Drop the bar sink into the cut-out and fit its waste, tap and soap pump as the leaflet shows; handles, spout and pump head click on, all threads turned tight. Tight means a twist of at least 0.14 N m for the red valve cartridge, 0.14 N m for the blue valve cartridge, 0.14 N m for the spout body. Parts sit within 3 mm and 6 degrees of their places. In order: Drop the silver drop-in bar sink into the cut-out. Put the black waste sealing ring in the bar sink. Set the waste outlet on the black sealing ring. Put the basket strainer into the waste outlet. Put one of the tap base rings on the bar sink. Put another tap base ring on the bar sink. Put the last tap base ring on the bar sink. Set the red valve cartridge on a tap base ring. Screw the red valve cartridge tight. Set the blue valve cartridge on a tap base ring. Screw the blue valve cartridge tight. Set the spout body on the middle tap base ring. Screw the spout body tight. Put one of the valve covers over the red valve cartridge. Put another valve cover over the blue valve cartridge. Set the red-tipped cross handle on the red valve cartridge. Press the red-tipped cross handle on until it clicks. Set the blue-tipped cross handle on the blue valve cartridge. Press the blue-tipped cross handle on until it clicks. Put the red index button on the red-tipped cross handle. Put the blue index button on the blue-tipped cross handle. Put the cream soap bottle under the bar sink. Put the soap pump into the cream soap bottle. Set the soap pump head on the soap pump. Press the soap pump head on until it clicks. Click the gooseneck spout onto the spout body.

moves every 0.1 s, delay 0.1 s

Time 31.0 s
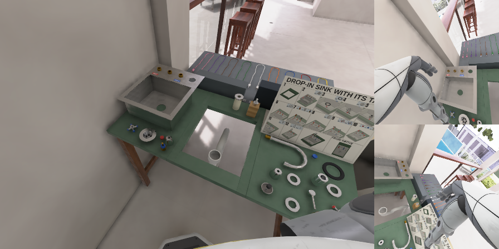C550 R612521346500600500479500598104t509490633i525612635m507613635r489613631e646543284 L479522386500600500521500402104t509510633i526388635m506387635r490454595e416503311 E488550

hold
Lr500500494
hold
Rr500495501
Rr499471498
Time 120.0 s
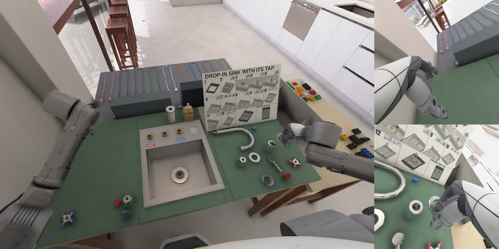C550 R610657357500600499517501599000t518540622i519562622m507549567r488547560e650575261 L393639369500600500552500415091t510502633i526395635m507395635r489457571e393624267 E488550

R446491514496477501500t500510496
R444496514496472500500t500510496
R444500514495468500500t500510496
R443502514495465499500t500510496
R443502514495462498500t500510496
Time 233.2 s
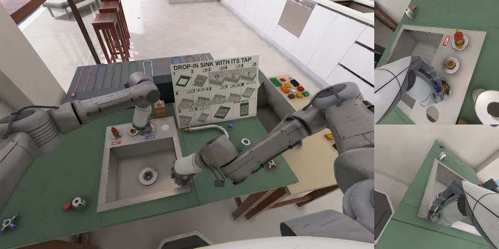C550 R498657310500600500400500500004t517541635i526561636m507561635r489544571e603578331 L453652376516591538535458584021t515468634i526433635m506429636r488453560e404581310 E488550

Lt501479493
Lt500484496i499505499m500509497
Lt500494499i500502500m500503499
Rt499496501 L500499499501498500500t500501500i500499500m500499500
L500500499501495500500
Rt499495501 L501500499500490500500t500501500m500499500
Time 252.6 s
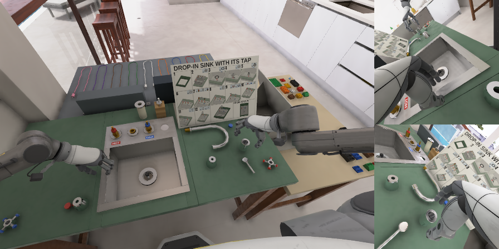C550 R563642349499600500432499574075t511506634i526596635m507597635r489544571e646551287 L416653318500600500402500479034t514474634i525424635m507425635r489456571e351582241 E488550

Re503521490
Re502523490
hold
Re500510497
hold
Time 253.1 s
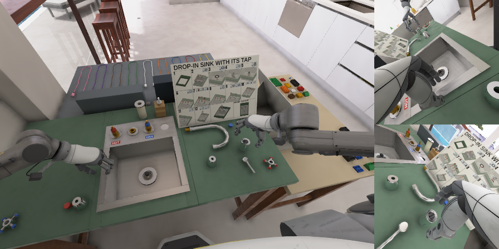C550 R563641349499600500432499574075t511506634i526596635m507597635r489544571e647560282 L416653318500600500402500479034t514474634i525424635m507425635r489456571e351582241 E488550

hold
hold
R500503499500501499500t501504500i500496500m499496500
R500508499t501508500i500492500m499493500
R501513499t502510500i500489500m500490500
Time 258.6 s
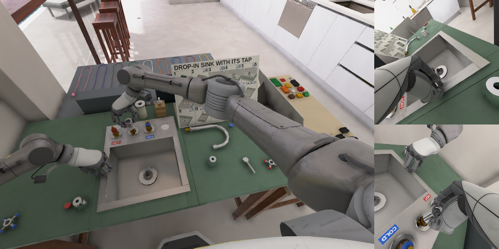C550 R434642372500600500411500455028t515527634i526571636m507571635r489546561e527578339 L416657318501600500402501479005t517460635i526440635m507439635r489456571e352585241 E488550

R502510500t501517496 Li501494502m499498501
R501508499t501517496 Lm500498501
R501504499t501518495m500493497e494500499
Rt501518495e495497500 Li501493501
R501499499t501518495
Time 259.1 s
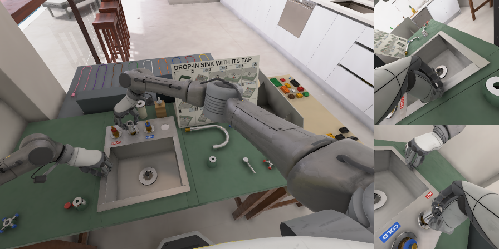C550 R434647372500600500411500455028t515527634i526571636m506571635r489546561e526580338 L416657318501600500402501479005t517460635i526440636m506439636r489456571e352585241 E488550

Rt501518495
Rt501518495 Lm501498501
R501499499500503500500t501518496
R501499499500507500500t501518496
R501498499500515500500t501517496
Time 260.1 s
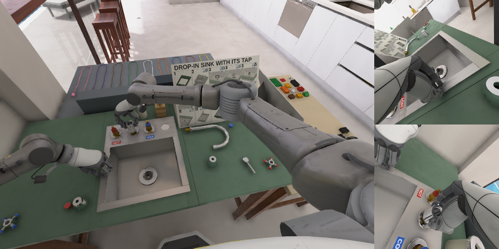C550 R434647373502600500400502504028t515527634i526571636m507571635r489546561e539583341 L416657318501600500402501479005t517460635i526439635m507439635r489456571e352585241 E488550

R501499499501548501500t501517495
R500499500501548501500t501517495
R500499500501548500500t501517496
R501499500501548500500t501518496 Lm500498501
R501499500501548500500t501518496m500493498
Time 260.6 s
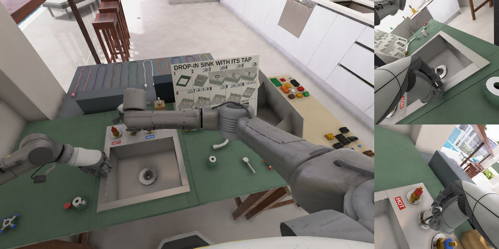C550 R434647373500600499438501578028t515526634i526571636m507571635r489546561e537598333 L416657318501600500402501479005t517460635i526439635m507439635r489456571e352584241 E488550

R501499500501548499500t501518496e455506479
R501499499501548499500t501518496e451495482
R501499499500549499500t501519496e451478490
R501499499500549499500t501518495e450464495
R501499499500547498500t501518495e449458492 Lm499499501
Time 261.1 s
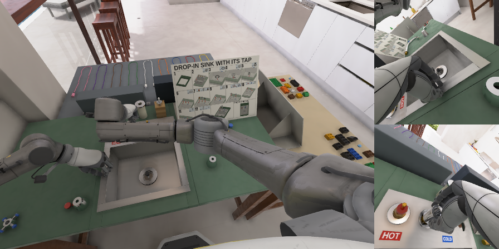C550 R435647373499600499521501598028t515527634i526571636m507571635r489546561e516599324 L416657318501600500402501479005t517460635i525439635m507439635r489456571e352585241 E488550

R502499499500539498500t501518495e453463488
R502498499500530499500t501517496e460471486
R502498500500518499500t501517496
Rt501518495
R502498499500501500500t501518495 Lm501498501
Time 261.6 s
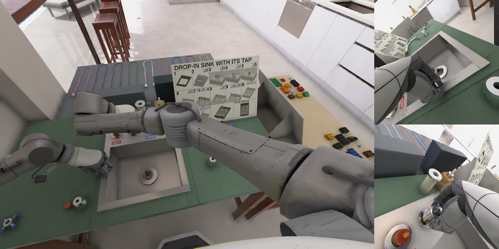C550 R435647373500600500574500567028t515526634i526571636m507571635r489546561e497583320 L416657319501600500402501479005t517460635i525439635m506439635r489456571e353585242 E488550

Rt501518495
Rt501518495
R502499499t501515497i499493498m500494498
Rt500506499i500497499m500498499
R501499500499499500500t500499500i500501500m500501500e497494500
R501499500499496500500e503491506
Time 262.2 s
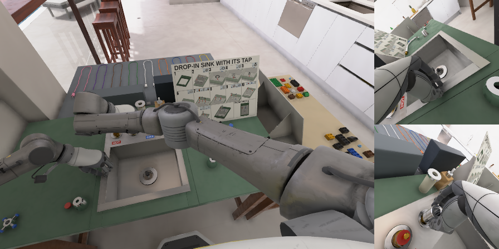C550 R435647373500600500574500567029t515526634i526571636m507571636r489546561e497583319 L416657318501600500402501479005t517460635i525439635m507439635r489456571e353585241 E488550

R501498499500491500500t500499500i500501500m500501500e510491513
R501498500498481502500i500501500m500501500e523486524 Li502494502
R502499500496471503500t500498500i500502500m500503500e534483531
R502499501491461504500t499496500i500506500m500507500r500499503 Lm500499501
R501499501487454504500m500506500r500499506e542486528
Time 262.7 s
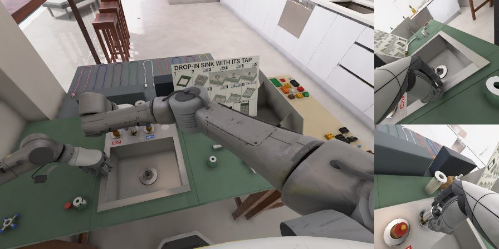C550 R435647373499600497554503584033t514524634i526573636m507573636r489546561e507577330 L416657318501600500402501479006t517460635i526439636m507438636r489456571e353585241 E488550

R500498502484451503500t500499500r500497507
R499498502484449501500t500501500r500498507
R497498501487449500500i499500500r500499505
R497498500492450499500t500501500m500499500e506492504
R497498499496449499500
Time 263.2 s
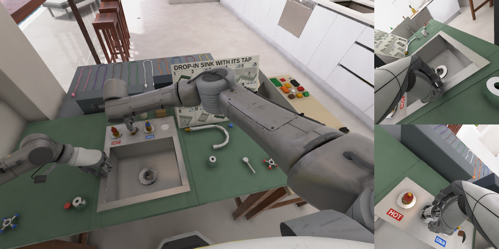C550 R434646373511596474471528591041t514522634i526579636m507579636r489543570e522571339 L416657318501600500402501479005t517460635i526439636m507439636r489456571e352585241 E488550

R498498498498449500500r500500501
R499499498499450501500 Li501494501m500499500
R501499497500450501500
R501499497500450501500e489499496
R501499497500450501500 Li501494502
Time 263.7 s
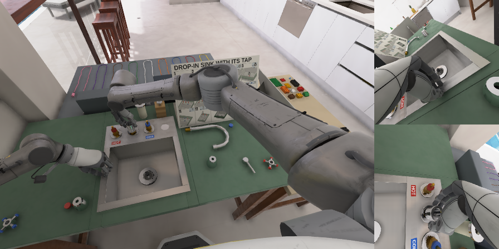C550 R434646372530595491410532530040t514522634i525579636m507578636r489543571e522569340 L416657318501600500402501479005t517460635i526439635m507439635r489456571e352585241 E488550

R501499496500450500500
R502499496500450500500
R503499497500450500500
R503499497500451499500
R503499497500458499500
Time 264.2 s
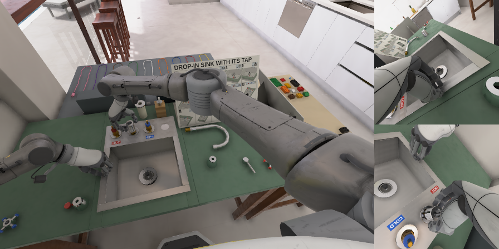C550 R434646372525595518421531447040t514522634i525579636m507578636r489543571e513570335 L416657318501600500402501479006t517460635i526439635m507438635r489456571e352585241 E488550

R503499497500469499500 Li501494502
R504499498500483499500
hold
R503499499500499500500
hold
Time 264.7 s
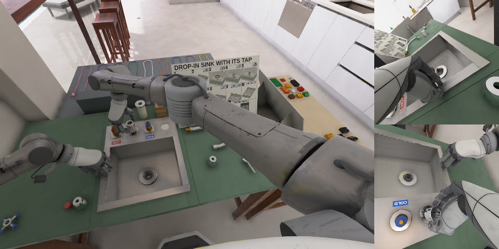C550 R435646372514595527455531416040t514522634i525579636m507578636r489543571e501569328 L416657318501600500402501479006t517460635i526439635m507438635r489456571e353585241 E488550

hold
hold
hold
R503498498
R504498497501500500500 Lm501500501
hold
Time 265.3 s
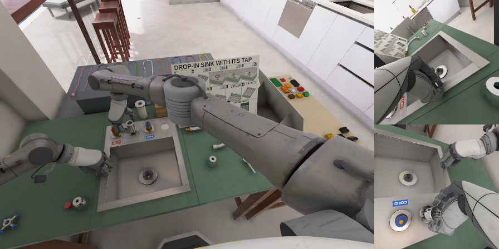C550 R434646372514595527455531416040t514522634i525579636m507578636r489543571e501569328 L416657318501600500402501479006t517460635i525439635m507438635r489456571e353585241 E488550

R504499499
hold
hold
R501499498t501503500i500496500m500496500 Lm499499501
R501499498500501500500t501507500i500492500m500494500
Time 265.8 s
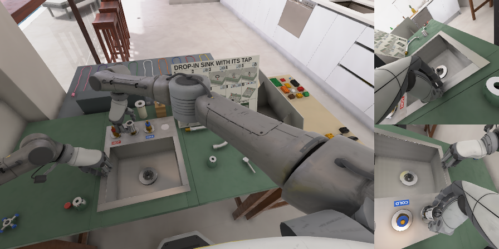C550 R435646372514595528455531416040t514522634i525579636m507578636r489543571e503570330 L416657318501600500402501479005t517460635i526439635m508439635r489456571e353585241 E488550

R501499498500504500500t502510500i500494500 Lm499499500
R501499499500508500500t500499500i500494500m500499499e499497500
R501499499500517500500t500504499i500497499m499496498
R500499500500527500500t501510497i500495498m499493497r500500498
R500499501500540501500t502518496i499493498m499491498r500500497
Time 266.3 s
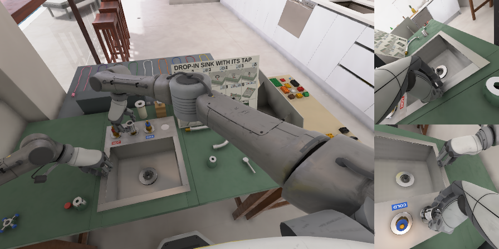C550 R435646372518595526444531423034t514524635i526572636m507575635r489543571e505569331 L416657318501600500402501479005t517460635i525439636m506439635r489456571e353585241 E488550

R500499502500551501500t502519495i499492498m500491497r500500497e530499517 Li502494502
R501499502500555501500t501518496r500500497
R501499502501556500500t501517496m500490497r500500497
R501499502501557500500t501516496r500500497
R502499503500557500500t501516496r500501497
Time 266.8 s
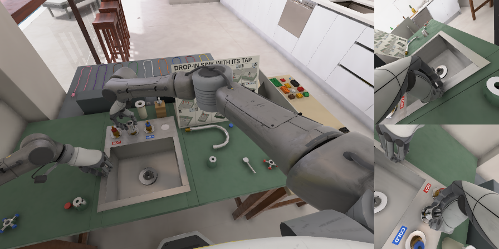C550 R434646372532595502405532495031t515527634i526572635m507575635r489543567e520568339 L416657318501600500402501479005t517460635i526439636m506439635r489456571e353585241 E488550

R503499502500556500500t501516496r500501497e504497503
R503500502501556500500t501516496r500501497
R504500502501556500500t501516496i498491498r500501497
R505499501500556499500t501516496 Li501495501
R505499501500556499500t501516496r500501498e484506492
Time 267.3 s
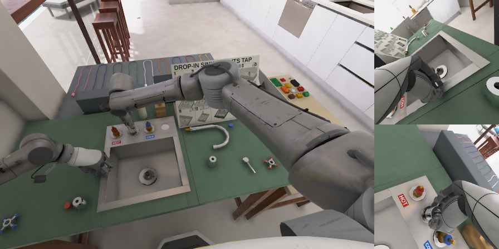C550 R434646372517595474448531579031t515527634i526572636m507575635r489545562e523568341 L416657318501600500402501479006t517460635i526439636m506439635r489456571e353584241 E488550

R505500500500557499500t501516496r500501499e480505490
R505499499500556499500t501517496e477506488
R505499498500556499500t501517496e474508486
R504500498499556499500t501516496e472509482 Lm501500500
R504499497499556500500t501517496e471507482
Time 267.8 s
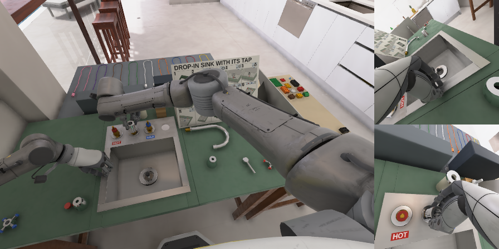C550 R435646373486595472542531585031t515527634i526572636m507575636r489546560e515571336 L416657318501600500402501479006t517460635i526438635m506439635r489456571e353585241 E488550

R504500495499556500500t501517495e468497483
R503500495499554499500t501517495e465485481
R502499495500545499500t501517496e468485482
R501499496500533500500t501517496m500491498e475494484 Li500496502
R501499497499518500500t501517496
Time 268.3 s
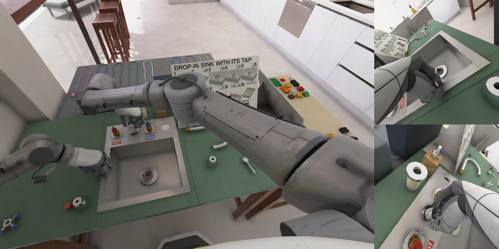C550 R436647373470595495594531514031t515527634i526572636m507575635r489546560e501568329 L416657318501600500402501479006t517460635i526438635m507439635r489456571e353585241 E488550

Rt501517496
Rt501517496m500491497
Rt501517496 Li501495501
Rt500513497i499494498m500493498
R501499498500499501500t500504499i500498499m500498499
R501499498500498501500t500499500i500501500m500501500 Lm499500500
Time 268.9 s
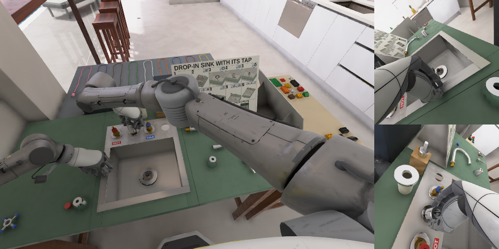C550 R436647373470595500595530498031t515526634i526572636m507574636r489546560e497568326 L416658318501600500402501479005t517460635i525439635m507439635r489456571e353585241 E488550

R501499499500494501500
R501499499500488501500t500499500i500501500m500501500
R501499500500476501500t500499500m500501500
R500500501500465500500t500497500i500503500m500503500
R500499503500454500500t499497500i499503500m500504500e519494513 Lm500500501
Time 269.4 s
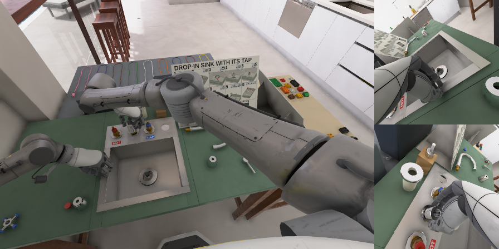C550 R435647373470595494594531516035t514524634i526575636m507577636r489546560e501568329 L416658318501600500402501479005t517460635i525439635m506439635r489456571e353585241 E488550

R499499502500446501500i499503500m500503500
R498499502500442501500t500499500m500501500r500499502e523491516 Li501494502
R498500501500442500500t500501500i500502500m500499500r500499505 Lm501499501
R498499500500442500500i500501500r500497507
R498499499500441501500r500498507e521493511
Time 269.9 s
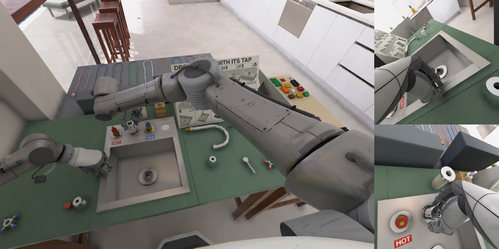C550 R435647373488595472540531586041t514522634i525578636m507580636r489545562e512563337 L416657318501600500402501479005t517460635i525440635m506440635r489456571e352585241 E488550

R498499499499442501500r500499506
R498499499499442501500 Li502494502m500498501
R498499498499442501500e508501504
R498499497500442501500
R499498497500442501500
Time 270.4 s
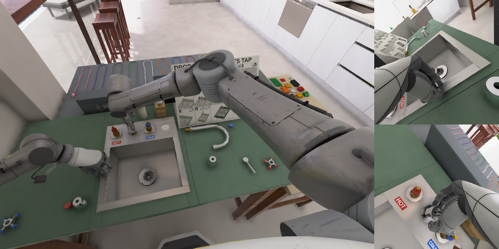C550 R435647372521595475443532576040t514522634i525579636m507579636r489543571e521561341 L416657318501600500402501479005t517460635i526439635m507440635r489456571e352585241 E488550

R500499497499444501500 Li501493502
R500499497499454501500 Lm500498501
R500499498500466501500e491506494
R501499499500481501500
Lm500498501
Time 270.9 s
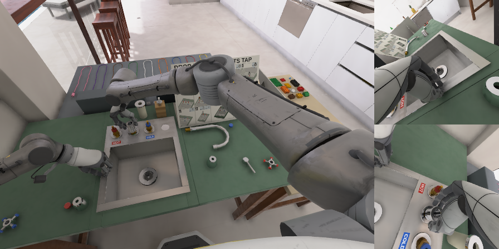C550 R434646372531595500405531503040t514522634i525579636m507579636r489543571e520564340 L416657318501600500402501479005t517460635i526439635m507439635r489456571e353585241 E488550

hold
R501499499500500500500
hold
Rt500502500i500497500m500497500
Rt501505500i500494500m500494500
R501499499500501500500t501508500i500491500
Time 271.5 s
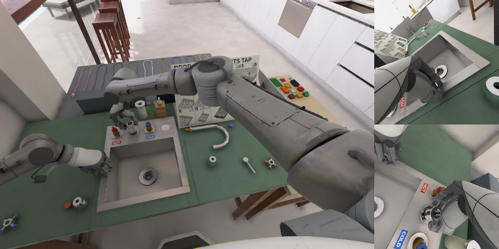C550 R434647372531595502405531497038t514523634i525578636m507578636r489543571e519564340 L416657318501600500402501479005t517460635i526439635m507439635r489456571e353585241 E488550

R501499500500504500500t500499500i500494500m500494500
R501500500500507500500t500501500i500499500m500498500
R501500500500516500500t501508498i499497499m500496498
R502500501500526500500t502517496i499495498m500494497r500500497 Lm500498500
R502499502500538500500t502520495i499492497m500492496e501492503
